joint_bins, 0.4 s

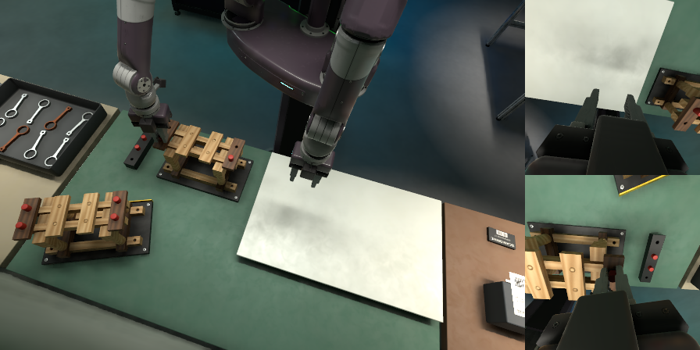R joints -7 39 20 93 0 28 -33, 469 -136 142, 0 0 -100, 64 -77 0, 15. L joints 19 14 28 128 1 10 5, 302 270 179, 0 0 -100, 42 -91 0, 48. Torso joints 880. Base. Camera 650 388 819, -38 -28 -88, -67 74 5

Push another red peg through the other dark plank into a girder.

128 128 128 128 128 128 128 78 128 128 128 128 128 128 128 130 128 128 128 128
